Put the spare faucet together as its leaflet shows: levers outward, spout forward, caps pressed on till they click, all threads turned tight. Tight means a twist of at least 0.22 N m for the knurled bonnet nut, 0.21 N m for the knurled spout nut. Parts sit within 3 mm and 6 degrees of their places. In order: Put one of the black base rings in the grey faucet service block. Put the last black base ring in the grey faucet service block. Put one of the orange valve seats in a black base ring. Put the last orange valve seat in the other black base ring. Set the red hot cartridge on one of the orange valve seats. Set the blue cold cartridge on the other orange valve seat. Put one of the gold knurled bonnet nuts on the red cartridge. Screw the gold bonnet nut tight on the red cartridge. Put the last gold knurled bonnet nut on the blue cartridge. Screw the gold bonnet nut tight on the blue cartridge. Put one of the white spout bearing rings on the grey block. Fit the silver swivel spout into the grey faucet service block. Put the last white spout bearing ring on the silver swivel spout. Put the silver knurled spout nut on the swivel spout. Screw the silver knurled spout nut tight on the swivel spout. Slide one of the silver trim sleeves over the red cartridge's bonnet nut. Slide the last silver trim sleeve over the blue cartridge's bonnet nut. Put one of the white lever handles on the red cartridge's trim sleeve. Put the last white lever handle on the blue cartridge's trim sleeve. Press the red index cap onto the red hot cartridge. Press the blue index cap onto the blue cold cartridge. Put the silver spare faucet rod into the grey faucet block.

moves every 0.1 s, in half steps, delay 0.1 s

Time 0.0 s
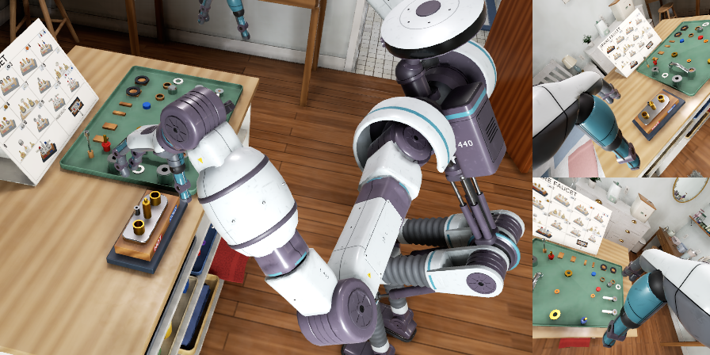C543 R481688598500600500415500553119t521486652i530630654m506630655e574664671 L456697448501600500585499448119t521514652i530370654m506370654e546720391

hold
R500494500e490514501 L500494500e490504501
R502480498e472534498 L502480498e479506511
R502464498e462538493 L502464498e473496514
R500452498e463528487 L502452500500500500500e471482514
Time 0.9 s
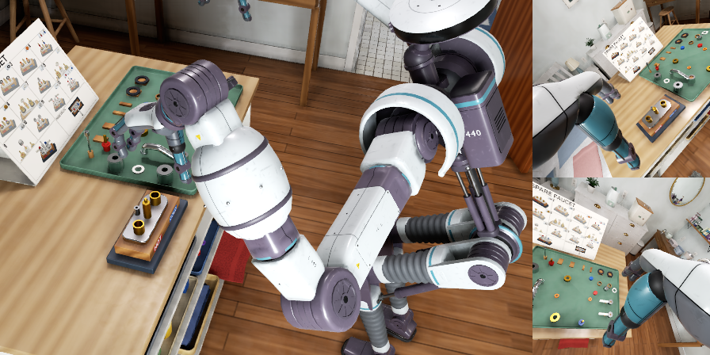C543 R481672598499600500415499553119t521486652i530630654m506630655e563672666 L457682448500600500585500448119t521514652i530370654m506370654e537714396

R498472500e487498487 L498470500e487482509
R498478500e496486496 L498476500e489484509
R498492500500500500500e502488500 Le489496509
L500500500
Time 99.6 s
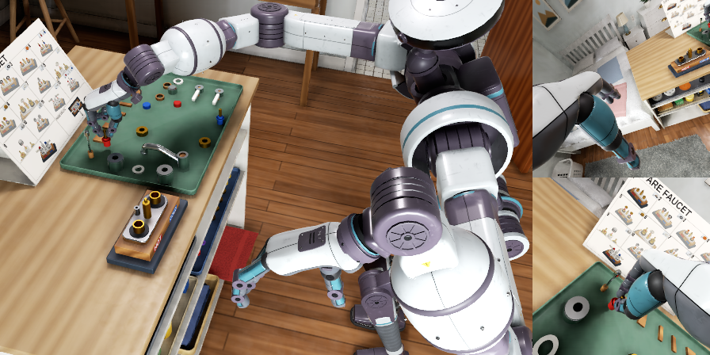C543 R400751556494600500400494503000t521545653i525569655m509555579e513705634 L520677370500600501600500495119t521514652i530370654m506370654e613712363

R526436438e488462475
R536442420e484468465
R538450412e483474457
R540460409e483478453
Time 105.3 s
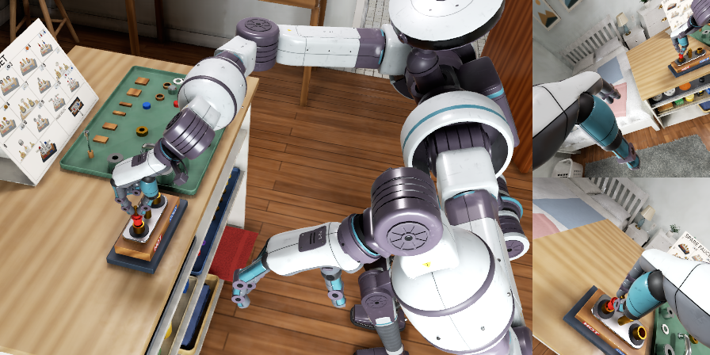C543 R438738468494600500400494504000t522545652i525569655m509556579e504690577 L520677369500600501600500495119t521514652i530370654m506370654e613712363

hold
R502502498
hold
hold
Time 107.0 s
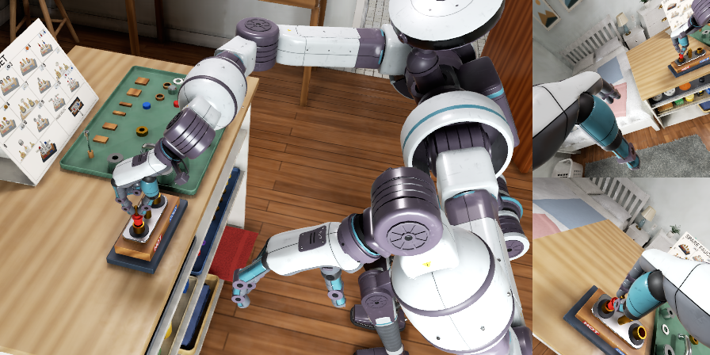C543 R438738468494600500400494503000t522545652i525569655m509556579e504691578 L520677369500600501600500495119t521514652i530370654m506370654e613712363

R498496500
R500494500
R500494500
R500496500
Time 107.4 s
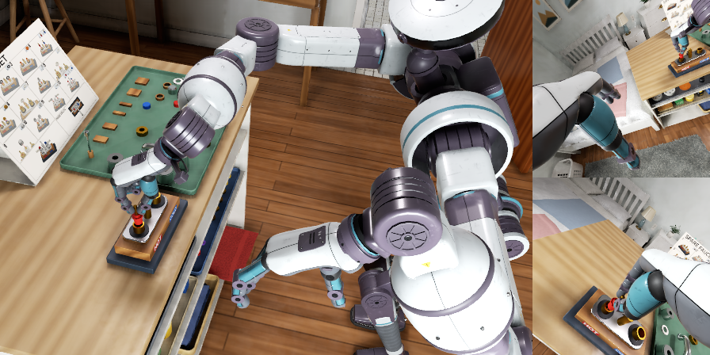C543 R438737468494600500400494503000t522545652i525569655m509556579e504690578 L520677369500600501600500495119t521514652i530370654m506370654e613712363

R500498500
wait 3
R500502498
R498502496
R498504498
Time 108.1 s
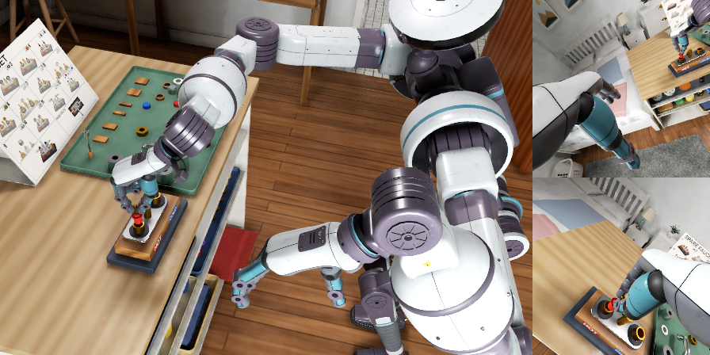C543 R438737468494600500400494503000t522545652i525569655m509556579e504690577 L520677369500600501600500495119t521514652i530370654m506370654e613712363

hold
R500504500
hold
R500504500
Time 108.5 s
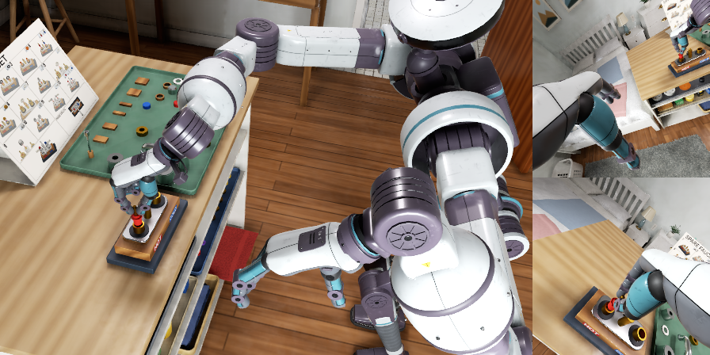C543 R438737468494600500400494503000t522545652i525569655m509556579e504691577 L520677369500600501600500495119t521514652i530370654m506370654e613712363

hold
R500504500
R500504500
R500500500
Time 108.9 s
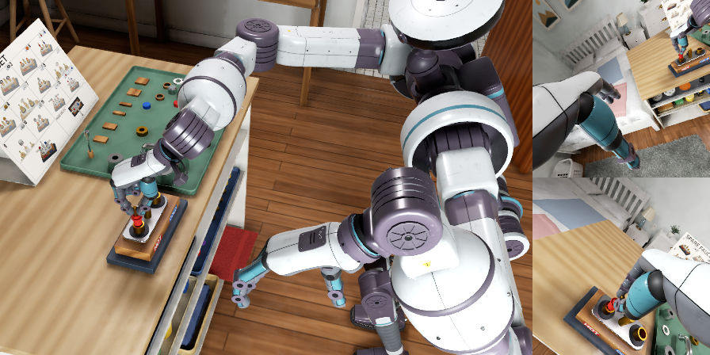C543 R438738468494600500400494503000t522545652i525569655m509556579e504691577 L520677369500600501600500495119t521514652i530370654m506370654e613712363

hold
hold
hold
hold
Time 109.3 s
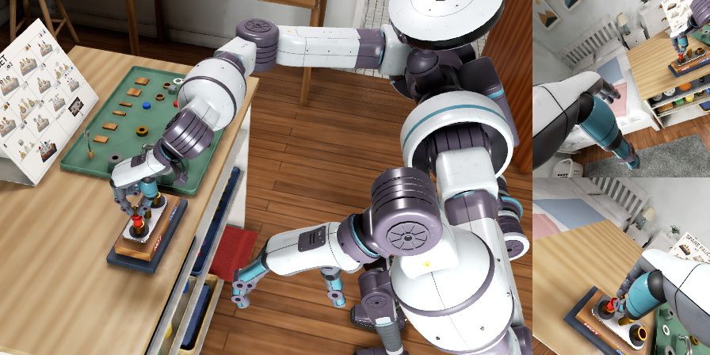C543 R438738468494600500400494503000t522545652i525569655m509556579e504691577 L520677369500600501600500495119t521514652i530370654m506370654e613712363

hold
hold
hold
R500498500
hold
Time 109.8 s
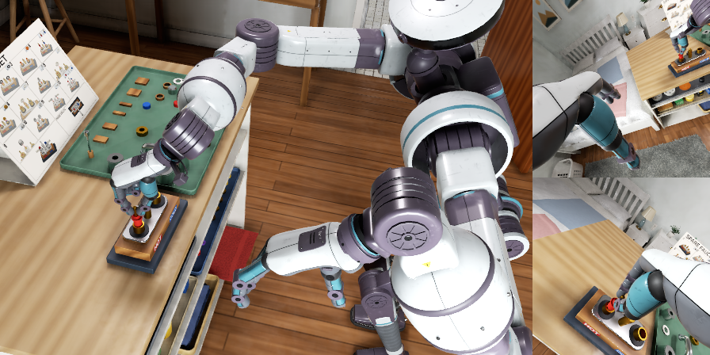C543 R438738468494600500400494503000t522545652i525569655m509556579e504691577 L520677369500600501600500495119t521514652i530370654m506370654e613712363

R500498502
R500498504
hold
R500502500
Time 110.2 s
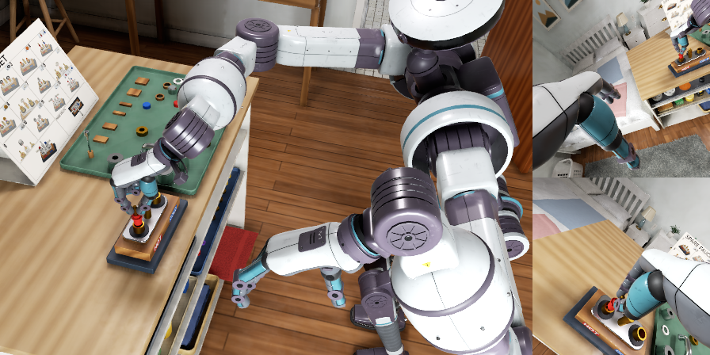C543 R438737468494600500400494503000t522545652i525569655m509556579e504691578 L520677369500600501600500495119t521514652i530370654m506370654e613712363

R500506500
R500506500
R500506500
R500500500
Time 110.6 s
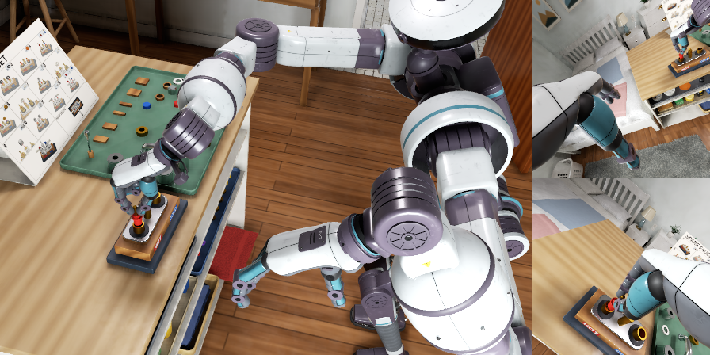C543 R438738468494600500400494503000t522545652i525569655m509556579e504691578 L520677369500600501600500495119t521514652i530370654m506370654e613712363

hold
hold
hold
hold
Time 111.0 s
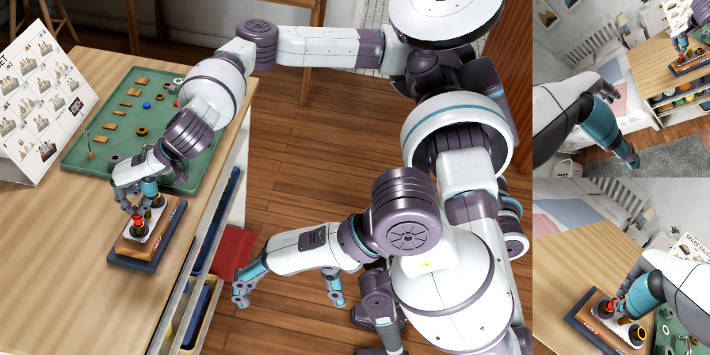C543 R438738468494600500400494503000t522545652i525569655m509556579e504691578 L520677369500600501600500495119t521514652i530370654m506370654e613712363

hold
hold
R500502500
hold
R500502502
